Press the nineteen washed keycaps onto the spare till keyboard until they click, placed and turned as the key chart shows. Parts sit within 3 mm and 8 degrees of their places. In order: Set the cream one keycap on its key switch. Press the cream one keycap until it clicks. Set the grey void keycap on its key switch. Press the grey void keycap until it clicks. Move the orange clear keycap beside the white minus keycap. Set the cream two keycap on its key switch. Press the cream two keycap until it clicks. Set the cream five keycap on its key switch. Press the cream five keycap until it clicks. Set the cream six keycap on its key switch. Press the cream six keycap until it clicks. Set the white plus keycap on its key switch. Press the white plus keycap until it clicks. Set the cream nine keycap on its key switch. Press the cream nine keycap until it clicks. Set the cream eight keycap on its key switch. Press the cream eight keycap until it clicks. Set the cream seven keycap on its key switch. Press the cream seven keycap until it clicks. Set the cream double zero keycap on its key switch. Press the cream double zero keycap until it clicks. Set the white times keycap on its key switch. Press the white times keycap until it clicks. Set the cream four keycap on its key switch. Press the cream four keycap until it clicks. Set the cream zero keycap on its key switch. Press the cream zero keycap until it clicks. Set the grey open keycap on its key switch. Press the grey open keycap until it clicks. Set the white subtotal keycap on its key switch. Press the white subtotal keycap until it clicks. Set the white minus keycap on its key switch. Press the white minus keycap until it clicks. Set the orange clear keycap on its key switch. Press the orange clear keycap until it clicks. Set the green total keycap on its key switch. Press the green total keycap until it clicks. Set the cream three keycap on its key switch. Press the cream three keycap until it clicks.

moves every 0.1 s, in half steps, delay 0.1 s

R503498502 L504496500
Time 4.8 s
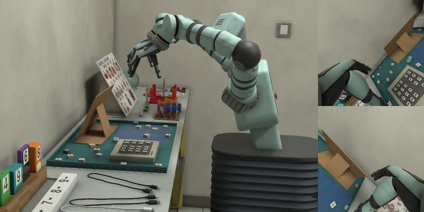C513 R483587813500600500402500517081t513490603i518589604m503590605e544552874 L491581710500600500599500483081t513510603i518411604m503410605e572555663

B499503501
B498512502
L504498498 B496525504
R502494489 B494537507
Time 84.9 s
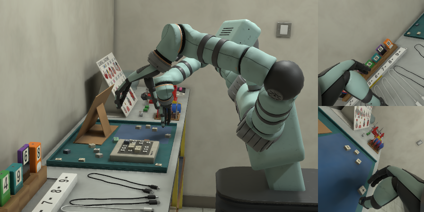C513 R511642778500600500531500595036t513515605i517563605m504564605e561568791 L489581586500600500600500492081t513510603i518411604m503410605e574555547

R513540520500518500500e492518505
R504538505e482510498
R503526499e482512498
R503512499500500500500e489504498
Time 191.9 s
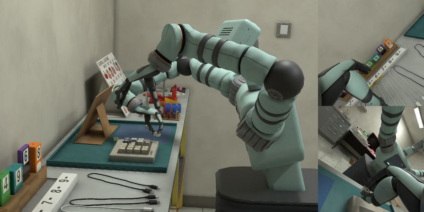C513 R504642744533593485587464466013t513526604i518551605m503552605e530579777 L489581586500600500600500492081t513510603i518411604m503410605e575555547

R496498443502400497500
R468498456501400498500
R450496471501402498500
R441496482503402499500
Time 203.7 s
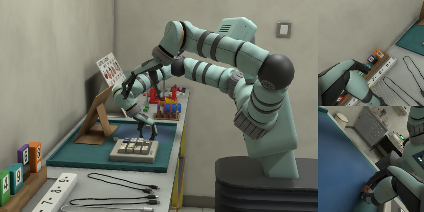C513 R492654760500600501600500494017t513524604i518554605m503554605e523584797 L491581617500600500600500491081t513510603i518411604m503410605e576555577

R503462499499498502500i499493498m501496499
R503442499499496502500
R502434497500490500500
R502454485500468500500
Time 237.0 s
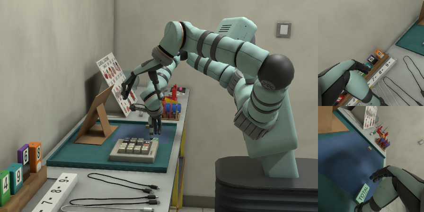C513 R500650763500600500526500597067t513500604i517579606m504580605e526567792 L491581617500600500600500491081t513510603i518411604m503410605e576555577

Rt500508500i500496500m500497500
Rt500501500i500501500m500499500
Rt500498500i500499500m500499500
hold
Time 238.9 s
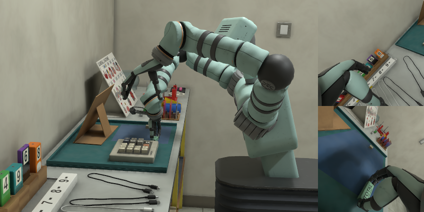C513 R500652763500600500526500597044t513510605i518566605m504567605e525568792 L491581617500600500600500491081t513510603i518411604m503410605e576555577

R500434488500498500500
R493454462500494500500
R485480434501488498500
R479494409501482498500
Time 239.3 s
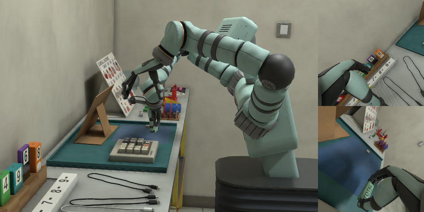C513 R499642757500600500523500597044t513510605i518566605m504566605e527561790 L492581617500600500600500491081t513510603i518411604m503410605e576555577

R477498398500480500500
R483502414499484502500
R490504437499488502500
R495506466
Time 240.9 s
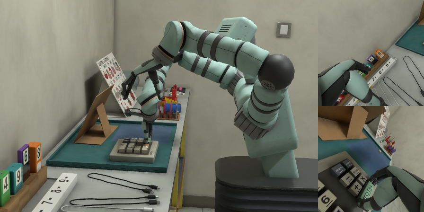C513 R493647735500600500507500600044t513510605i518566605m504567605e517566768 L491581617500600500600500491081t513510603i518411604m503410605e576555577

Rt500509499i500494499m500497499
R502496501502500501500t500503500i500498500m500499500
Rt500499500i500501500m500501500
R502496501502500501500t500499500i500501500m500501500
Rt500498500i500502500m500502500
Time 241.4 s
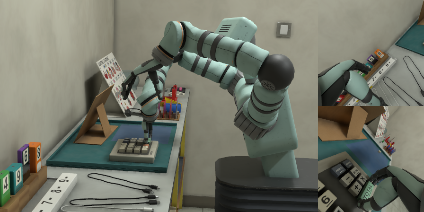C513 R493647735500600501507499600046t512509605i518567606m504568605e517566768 L491581617500600500600500491081t513510603i518411604m503410605e576555577

R502494501503500499500t500498500i500502500m500503500
R502484501506500499500t500496500i500505500m500505500
R504474505508500498500t500497500
R506478528510500499500
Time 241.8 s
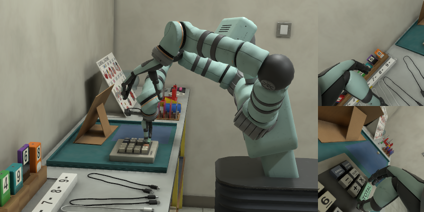C513 R493645735501600504507496600053t512506605i518571606m504571605e517565766 L491581617500600500600500491081t513510603i518411604m503410605e576555577

R508488548510500499500
R508498540507500500500
R503506521
R503518507
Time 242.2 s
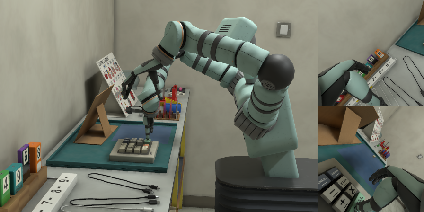C513 R494644742501599510507490599055t512505605i518573605m504573605e519561768 L492581617500600500600500491081t513510603i518411604m503410605e576555577

R502524501t500501500
R502522501
R502522504t500499500
hold
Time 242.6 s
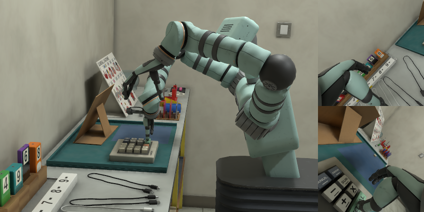C513 R494645742500600508508492599053t513507604i518573605m504573605e518563770 L492581616500600500600500491081t513510603i518411604m503410605e576555577

R501520506t500498501
R501516506t500504501i500498500m500497500
R502498504t500506501i500492500m500492500e495506492
R504482505i500489500m500489500e502494494
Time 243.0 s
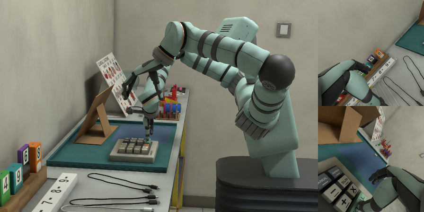C513 R494645742501600508507492599051t512507604i518571606m504570605e518563770 L492582617500600500600500491081t513510603i518411604m503410605e576555577

R505478508506508499500i500495500m500495500e504488493
R509480515504518500500t500504500i500495500m500495500
R516490534504542500500t500504500
R521494556506566499500t500504500
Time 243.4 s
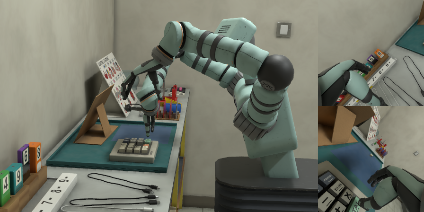C513 R496641746503599511524489596037t513514605i518563606m504563605e520562772 L492581616500600500600500491081t513510603i518411604m503410605e577555577

R522498570506582494500t500501500i500498500
R521500579506590494500t500506499i500496499m500498499
R517500582506592494500t500502500i500500499m499500500
R516498583504592493500i500501500m500501500
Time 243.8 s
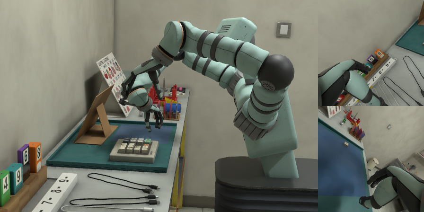C513 R500642760512599510572484568031t513517604i518560605m504561605e521565782 L491581617500600500600500491081t513510603i518411604m503410605e576555577

R513498584503592492500
R509500584500592493500
R503500585500592493500
R499498584500592493500
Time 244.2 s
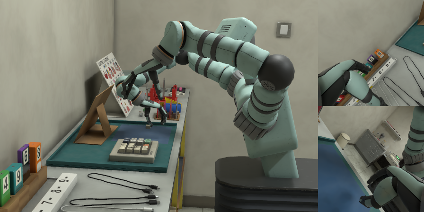C513 R502642778522598499598479505032t512517605i518561605m504562605e528572798 L491581617500600500600500491081t513510603i518411604m503410605e577555577

R494498584498592492500
R493500583497592493500
R489500581496592495500
R487498581495592497500
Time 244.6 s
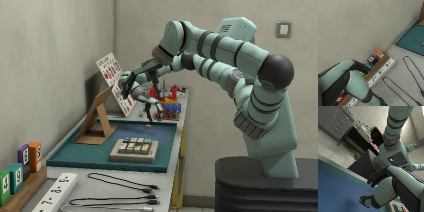C513 R500642796520596481575473440032t512517605i518561605m504562605e538579811 L491581617500600500600500491081t513510603i518411604m503410605e576555577

R483498579494592498500
R481498575494590498500
R480498565496578500500
R482502550494564501500
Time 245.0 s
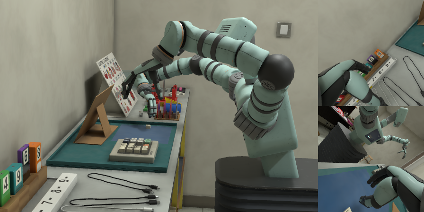C513 R495642813504595468520468408032t512517605i518561605m504562605e548586820 L492581617500600500600500491081t513510603i518411604m503410605e576555577

R487520528496540502500
R495536508499516502500
R499536502502504501500
R501526498
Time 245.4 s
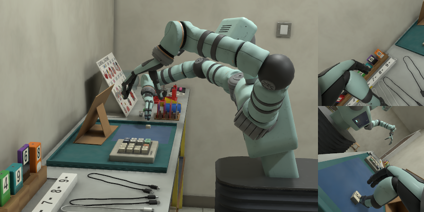C513 R492647819496594466496465406032t512517605i518561605m504562605e552589822 L492581617500600500600500491081t513510603i518411604m503410605e576555577

R502512497
hold
hold
hold
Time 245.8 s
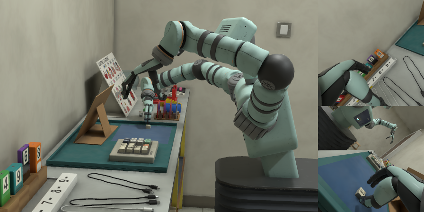C513 R492650819495594466496466406032t512517605i518561605m504562605e551591822 L492581617500600500600500491081t513510603i518411604m503410605e576555577

hold
hold
R502496497
R502496494
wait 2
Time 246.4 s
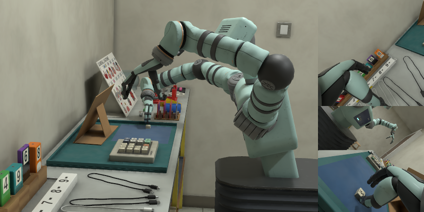C513 R492650818495594466497466406032t512517605i518561605m504562605e551591822 L491581617500600500600500491081t513510603i518411604m503410605e576555577

hold
R504508500t500505500i500495500m500495500
R506516499m500489500
R504516498500502500500t500505500i500495500m500490500
R504510498t500505500i500495500m500495500
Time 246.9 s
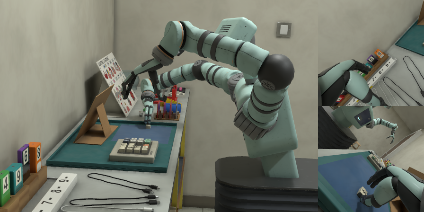C513 R493652818495594466497466406025t513520605i518558605m504558605e551592822 L491581617500600500600500491081t513510603i518411604m503410605e576555577

R504504498t500504500i500495500m500498500
Rt500504500
Rt501503499i500499499
Ri500499499m500498499
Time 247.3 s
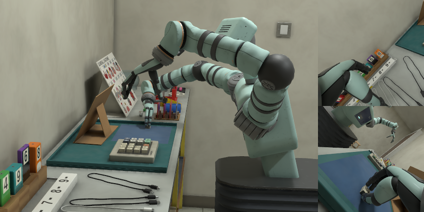C513 R493654818495594466496466406017t512524605i518553606m504553605e551593822 L492581617500600500600500491081t513510603i518411604m503410605e576555577

Rt501505499i500497499m500496499
hold
hold
R503482499
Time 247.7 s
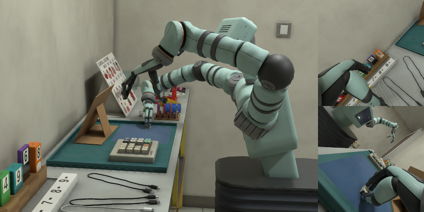C513 R493654818495594466496466406015t513524605i518552605m504552605e551593822 L491581617500600500600500491081t513510603i518411604m503410605e576555577

R501464498
R500444496e504468498
R502436485e509466501
R501454458498498499500e515474502
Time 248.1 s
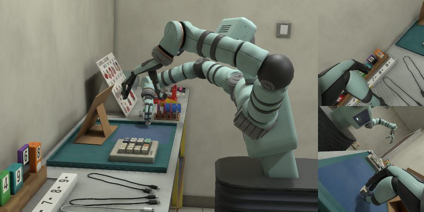C513 R493647818495594466496466406014t513525605i518552605m504551605e553589823 L491581617500600500600500491081t513510603i518411604m503410605e576555577

R498480428e511480505
R494494401497498501500
R493496384497498501500
R494496378497498498500
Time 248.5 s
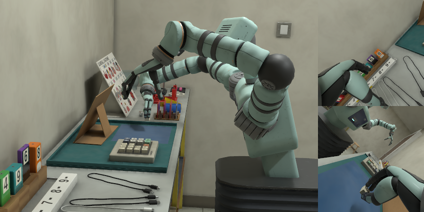C513 R492642804496594465497465406014t513525605i518552605m504551605e557583824 L491581617500600500600500491081t513510603i518411604m503410605e576555577

R493496375497498498500
R493496375497498501500
R492496377496498500500e465496485
R492496377496498500500e458496481
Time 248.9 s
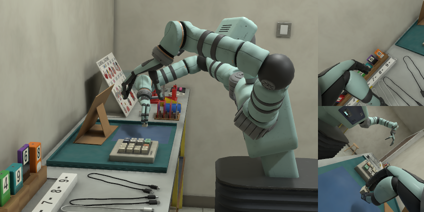C513 R490642774498593464498464407014t513525605i518552605m504551605e553581822 L491581617500600500600500491081t513510603i518411604m503410605e576555577

R493496375497498501500e452498475
R493498375497498501500e446502469
R492496377496496500500
R494498378
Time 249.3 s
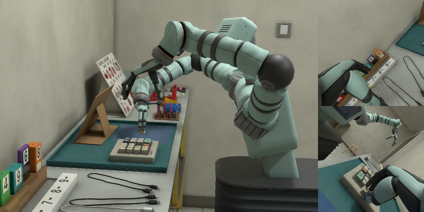C513 R488642750499593463500463407014t513525605i518552605m504551605e546581817 L491581617500600500600500491081t513510603i518411604m503410605e576555577

R495500384497498498500
R496498405
R496500431
R498502461
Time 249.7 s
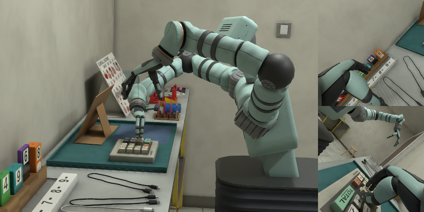C513 R486642724501592461501461408014t513525605i518552605m504551605e532582807 L491581617500600500600500491081t513510603i518411604m503410605e576555577

R501504487
hold
R502500501499500502500
R502498501
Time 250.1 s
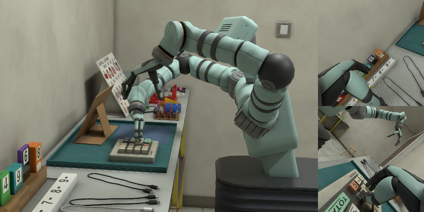C513 R486643721501592461501461408014t513525605i518552605m504551605e531583806 L491581617500600500600500491081t513510603i518411604m503410605e577555577

hold
hold
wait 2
R502498504
hold
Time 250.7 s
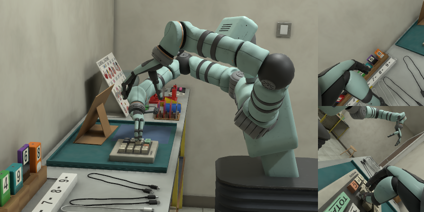C513 R486643721500592460501460408014t513525605i518552605m504551605e531583806 L491581617500600500600500491081t513510603i518411604m503410605e576555577

hold
hold
R504502500500494504500
R506506499499492509500
R504508498498494506500
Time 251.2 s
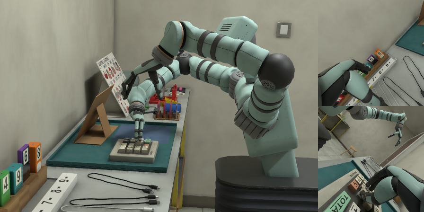C513 R486643721500592460503460408014t513525605i518552605m504551605e531583806 L491581617500600500600500491081t513510603i518411604m503410605e576555577

R503506499
R502506501
R502506501
hold
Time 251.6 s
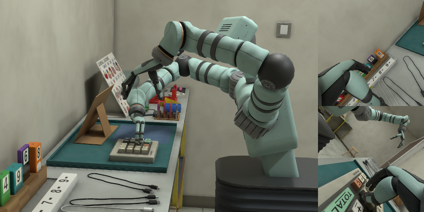C513 R486646721499591460507460409014t513525605i518552605m504551605e530585806 L491581617500600500600500491081t513510603i518411604m503410605e576555577

hold
hold
R503498499502500501500t500502500i500499500m500498500
R503498499504500500500t500501500i500501500m500501500
